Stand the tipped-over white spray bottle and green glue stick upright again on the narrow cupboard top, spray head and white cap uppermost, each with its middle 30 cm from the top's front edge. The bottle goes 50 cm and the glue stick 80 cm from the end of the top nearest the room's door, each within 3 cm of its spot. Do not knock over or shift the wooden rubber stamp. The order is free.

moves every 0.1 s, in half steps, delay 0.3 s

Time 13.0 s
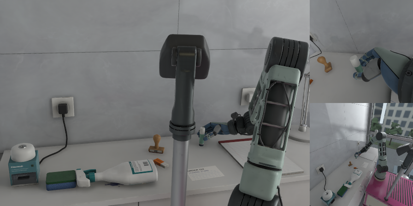C519 R558650575420550467461497592030t513518605i518561606m503561606r489561603l477562592e603550501

hold
R502494499t500495500i500505500m500505500r500505500l500505500
R507488501t500494500r500506500l500506500
R513482502m500505500
R518476504
R525466509
R529458512499500498500
R518456508494502494500
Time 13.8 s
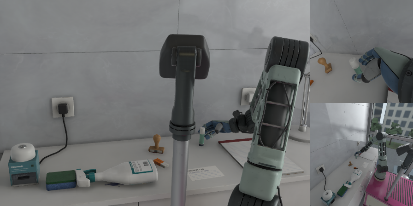C519 R560647576420550467460497592041t512513605i518566606m503566606r489566602l477568592e602549499

R499452507492502489500
R471444502491502480500
R446434497495502469500
R426430492498500462500
R412434488501498463500
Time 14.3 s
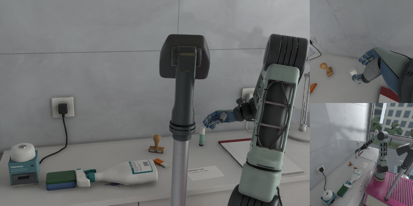C519 R562635578424555465462506592041t512513605i518566606m503566606r489567602l477568592e596545491

R404442481504496464500
R401450476504494464500
R398460470506494465500
R398468466509494466500
R399474459509494466500
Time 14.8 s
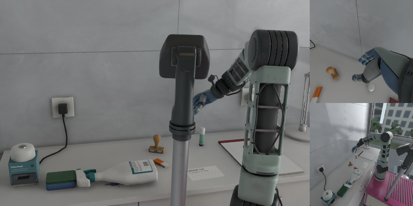C519 R539620574449578464463519591041t512513605i518566606m503566606r489567602l477568592e580540472

R401482451509494466500
R403490445511494465500
R407500441512492467500
R411506434512492467500
R415510430513494466500
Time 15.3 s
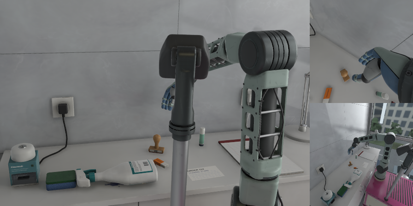C519 R513615563479593469465523591041t512513605i518566606m503566606r489567602l477568592e574539462

R417516424514494467500
R422522422514494467500
R429528418514496467500
R430530415515496469500
R434532415516496471500e484510585
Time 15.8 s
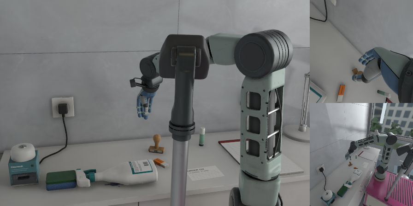C519 R491619544512597481466522592041t512513605i518566606m503566606r489567602l477568592e572540462

R438536413516496471500e468518606
R443538415518498470500
R441542411518498470500
R445546414519500472500
R448548415521500471500
